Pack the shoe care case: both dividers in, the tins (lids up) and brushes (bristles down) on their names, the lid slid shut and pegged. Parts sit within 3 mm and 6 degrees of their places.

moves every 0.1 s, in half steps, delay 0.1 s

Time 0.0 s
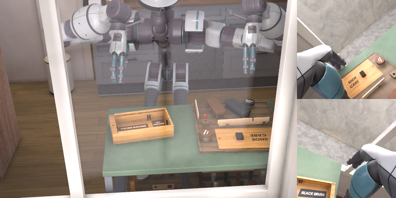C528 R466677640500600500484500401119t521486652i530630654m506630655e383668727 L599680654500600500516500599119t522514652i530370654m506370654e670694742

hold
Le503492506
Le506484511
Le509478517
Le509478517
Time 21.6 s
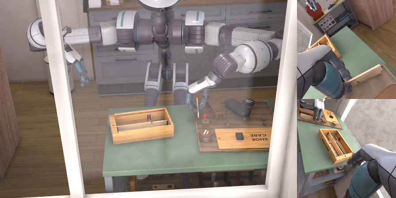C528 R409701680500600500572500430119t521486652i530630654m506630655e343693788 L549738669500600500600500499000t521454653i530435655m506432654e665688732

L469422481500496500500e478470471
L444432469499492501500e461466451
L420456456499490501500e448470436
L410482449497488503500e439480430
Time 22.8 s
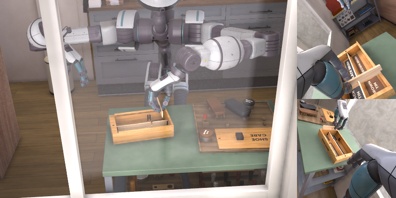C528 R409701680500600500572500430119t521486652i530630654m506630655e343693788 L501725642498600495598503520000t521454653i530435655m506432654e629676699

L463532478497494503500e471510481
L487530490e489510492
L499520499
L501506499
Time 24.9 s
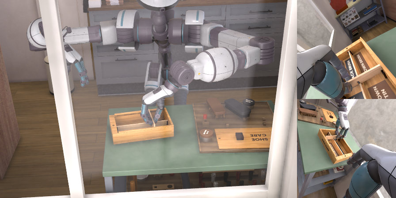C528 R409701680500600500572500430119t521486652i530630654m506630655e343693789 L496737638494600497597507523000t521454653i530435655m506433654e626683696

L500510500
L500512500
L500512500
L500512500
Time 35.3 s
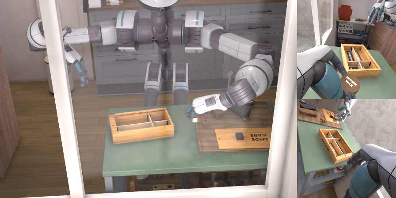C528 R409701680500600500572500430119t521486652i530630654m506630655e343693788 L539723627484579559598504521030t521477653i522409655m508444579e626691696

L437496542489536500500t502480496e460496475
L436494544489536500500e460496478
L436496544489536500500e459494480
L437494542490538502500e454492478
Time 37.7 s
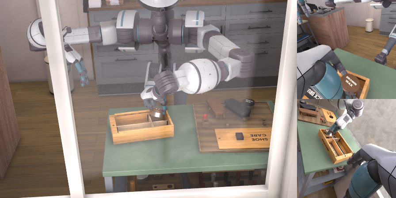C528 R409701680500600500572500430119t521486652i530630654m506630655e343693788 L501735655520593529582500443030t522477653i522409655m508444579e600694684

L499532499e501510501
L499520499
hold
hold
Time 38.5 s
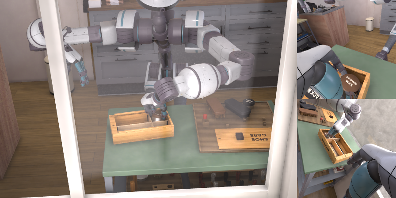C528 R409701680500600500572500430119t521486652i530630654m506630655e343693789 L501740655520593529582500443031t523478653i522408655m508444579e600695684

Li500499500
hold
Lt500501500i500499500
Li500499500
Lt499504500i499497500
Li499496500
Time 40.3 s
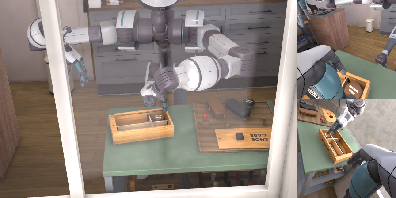C528 R409701681500600500572500430119t521486652i530630654m506630655e343692789 L501728654520594529582500443039t522483653i521403655m508445583e599690684

L500498500i500501500m500500507
Lm500501506
hold
hold
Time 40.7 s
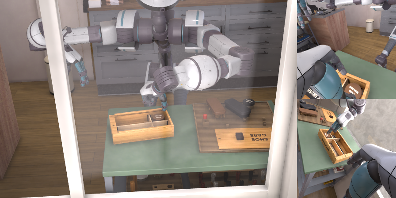C528 R409701680500600500572500430119t521486652i530630654m506630655e343693789 L501728654520593529582500443036t522481653i521404655m508445591e599690684

Lm500500501
hold
Le500490500
Le501468501
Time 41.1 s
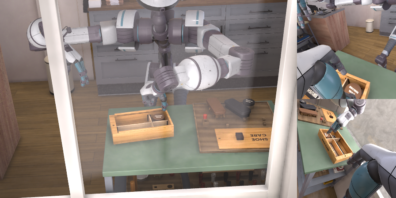C528 R409701680500600500572500430119t521486652i530630654m506630655e343693789 L501728654520593530582501443036t522481653i521404655m508445592e599689684

Le500446503
Le499438504
Le496440504
Re500500500 L500500500e494442506
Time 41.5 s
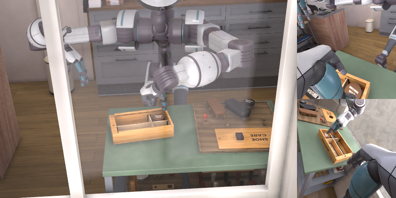C528 R409701680500600500572500430119t521486652i530630654m506630655e343692789 L501728654520593530582500443036t522481653i521404655m508445592e599680685

Re500498500 Le492442506
Re500500500 Le489440509
L499500501e486448506
Le492472503
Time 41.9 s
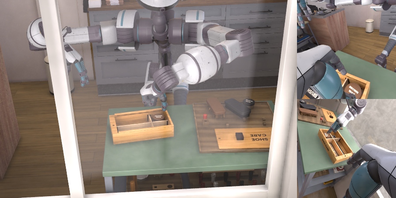C528 R409701680500600500572500430119t521486652i530630654m506630655e343692789 L501728654520593530582500443036t522481653i521404655m508445592e597669686

hold
hold
hold
hold
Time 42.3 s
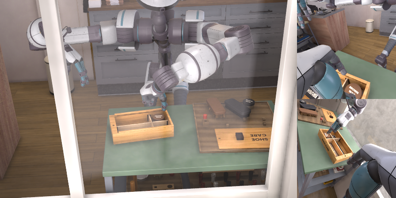C528 R409701680500600500572500430119t521486652i530630654m506630655e343692789 L501728654520593530582500443036t522481653i521404655m508445592e597665687

L513498504497502503500t500502500i500498500e521512504
L530498509494502506500t500506500i500494500e547524509
L558500517487500510500e584516525
L583498527482500513500e611504543
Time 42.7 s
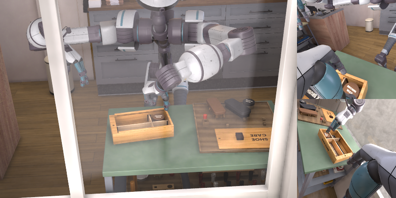C528 R408701680500600500571500430119t521486652i530630654m506630655e343692789 L506728656517595525581501442042t521485653i521399655m508445592e605668689

L602494532478500517500e634500563
L612496536476502519500e640512574
L615496536475502520500e643518588
L617500537476502519500e635520596
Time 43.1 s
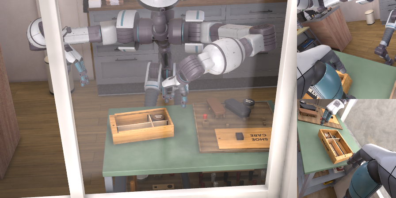C528 R409701680500600500572500430119t521486652i530630654m506630655e343692789 L528727662505600508581501441044t521486653i521398655m508445592e634670704

L617500537476502519500e625522604
L614498537476502519500
L614496537476502519500
L617500537476502519500e598544623
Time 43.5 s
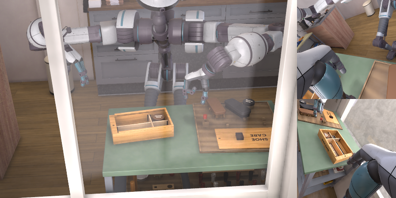C528 R409701680500600500572500430119t521486652i530630654m506630655e343692789 L551727669491599490580502440044t521486653i521398655m508445592e659676726

L617500535475502517500e590542631
L615500536475502517500e579544634
L614502537478502517500e568546637
L615502536476502519500
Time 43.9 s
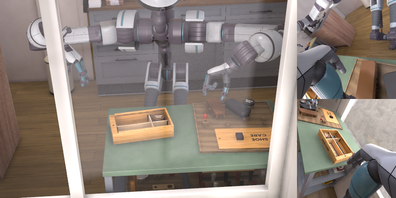C528 R409701680500600500572500430119t521486652i530630654m506630655e343692789 L574727675477594473579502439044t521486653i521398655m508445592e676685754

L615502536476502519500
L617502537476502519500
L615502536476502516500e522544633
L611506535476502516500e514544621
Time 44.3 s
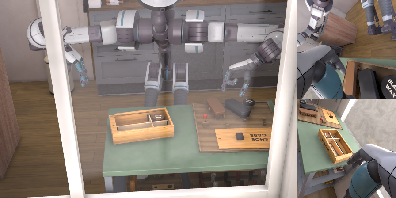C528 R409701680500600500572500430119t521486652i530630654m506630655e343692789 L594726681465585459578502437044t521486653i521398655m508445592e683692776

L598516531479502516500e506544606
L581526525483500514500
L550534515490500507500
L520532505
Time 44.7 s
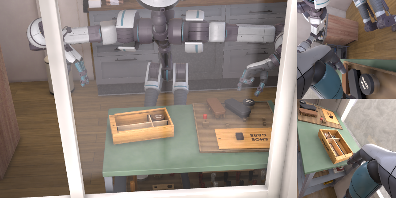C528 R409701681500600500572500430119t521486652i530630654m506630655e343692789 L614730687456573448577501437044t521486653i521398655m508445592e684702801

L501520499
hold
hold
hold
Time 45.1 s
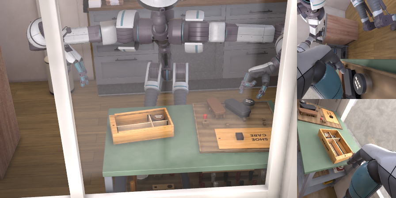C528 R409701680500600500572500430119t521486652i530630654m506630655e343692789 L614733687456573448577501436044t521486653i521398655m508445592e684702801

L500508500
L500518500
L503532500
L504538501499500499500
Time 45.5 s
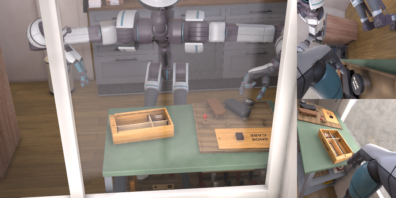C528 R409701680500600500572500430119t521486652i530630654m506630655e343692789 L614736687456573448577501436044t521486653i521398655m508445592e684701802

L501534501
L500522500
L500512500
hold
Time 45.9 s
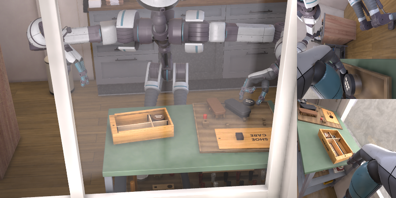C528 R409701680500600500572500430119t521486652i530630654m506630655e343692789 L614742687457573448577500436044t521486653i521398655m508445592e684701802

hold
Lt500496500i500502500
Lt500493500i500505500
Lt500490500i500508500
Lt500489500i501510500
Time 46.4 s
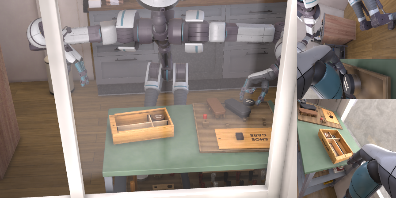C528 R409701680500600500572500430119t521486652i530630654m506630655e343692789 L614742687457573448577500437038t521482653i521401655m508445592e684701802

Lt500501500i500502500
Lt500498499i501505499m500500499
Lt501490498i502512498m500500496
Lt501482497i502517497
Lm500500496
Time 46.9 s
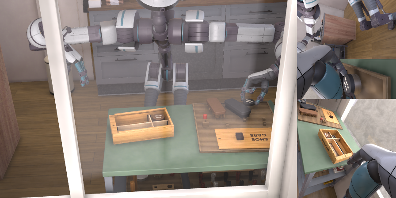C528 R409701680500600500572500430119t521486652i530630654m506630655e343692789 L614742687457573448577500437031t522478653i522407654m508445590e684701802

Lt501481497i502518497m500500496
Lm500500496
Lm500500496
Lm500500496
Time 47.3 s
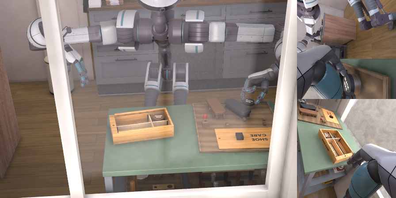C528 R409701680500600500572500430119t521486652i530630654m506630655e343692789 L614742687457573448577500437030t522477653i522407654m508445585e684701802

L500498500
L500488500m500500496
L500472500
L496444499501498501500
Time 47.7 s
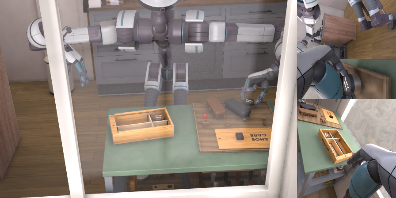C528 R409701680500600500572500430119t521486652i530630654m506630655e343692789 L614740687457573448577500437030t522477653i522407654m508445580e684701802

L486422495501494501500e500504489
L460420484503484500500
L434432473506474500500
L414458465507466501500
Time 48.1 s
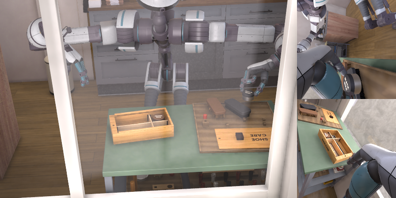C528 R409701680500600500572500430119t521486652i530630654m506630655e343692789 L609726685461574446582501443030t522477653i522407654m509445579e684700798

L409482462509462503500
L404494461509460503500
L404496461509460503500
L403496459506462503500
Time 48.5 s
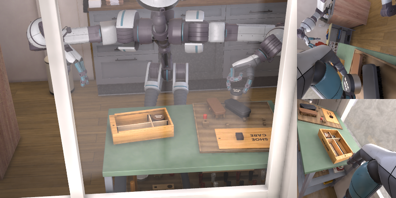C528 R409701680500600500572500430119t521486652i530630654m506630655e343692789 L591722677476578443594504467030t522477653i522407654m509445579e684696788

L403498459506462503500
L403498459506460503500
L404496458507460504500
L404496458509462503500
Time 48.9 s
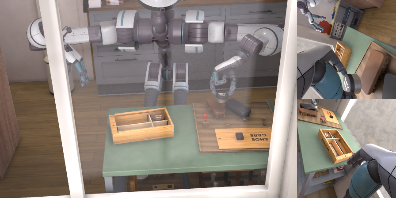C528 R409701680500600500572500430119t521486652i530630654m506630655e343692789 L573722669492582443600506494030t522477653i522407654m509445579e681691771

Re499500501 L404496458507462501500e464464385
L404496458507460501500e454456381
L404494458507460501500
L402496458507462501500
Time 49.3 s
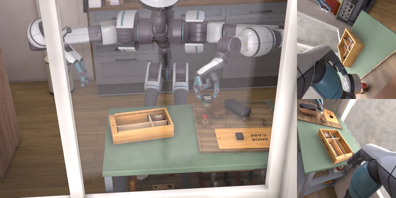C528 R409701680500600500572500430119t521486652i530630654m506630655e343692789 L556721661505585447598506518030t522477653i522407654m509445579e675685753

L403496457507462501500
L404498455507460501500
L404498455507460501500e399458380
L404498455506460500500e390460386
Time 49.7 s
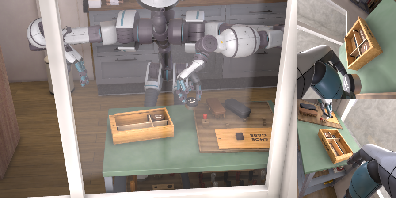C528 R409701680500600500572500430119t521486652i530630654m506630655e343692789 L538720653517588456589505545030t522477653i522407654m509445579e659677727

L404496455506462500500e382462395
L406498456508462500500e377468403
L409500456508462500500e374468415
L417512459506464500500e386480429
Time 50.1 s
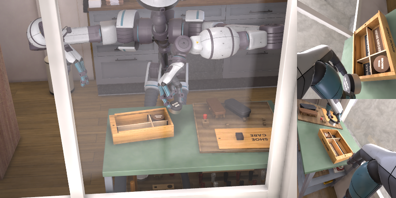C528 R409701680500600500572500430119t521486652i530630654m506630655e343692789 L519720645528591468574502567030t522477653i522407654m509445579e636670705

Re500504500 L430524466506470500500e401492444
L459532480503482500500
L484532490
L500520497
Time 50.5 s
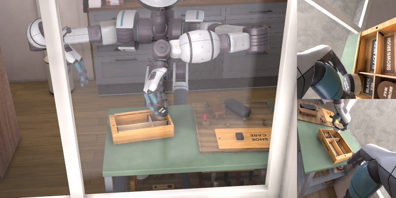C528 R408702680500600500572500430119t521486652i530630654m506630655e343693789 L504725639534592479558498581030t522477653i522407654m509445579e616668693

hold
hold
hold
L500510500499500499500
